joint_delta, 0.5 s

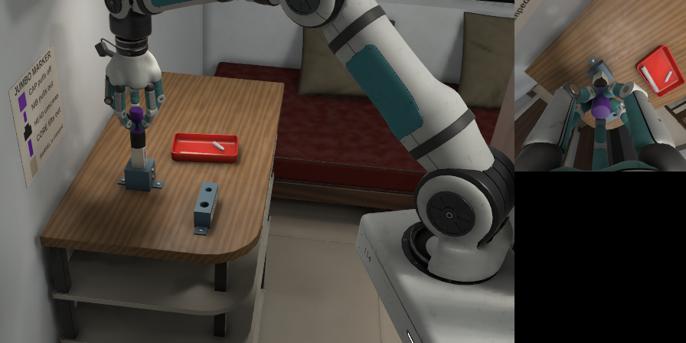R joints 49 43 69 0 68 150, 496 -496 159, 0 -1 -100, -95 32 -1, 21, tips 0 -18 146, 18 -6 146, 11 16 146, -11 15 147, -17 -6 146. Torso joints 647. Camera 522 640 813, -20 -80 -57, -98 21 5

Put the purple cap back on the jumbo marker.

R500497500500506499490t500501499i497501499m498497499r502497499l504501499
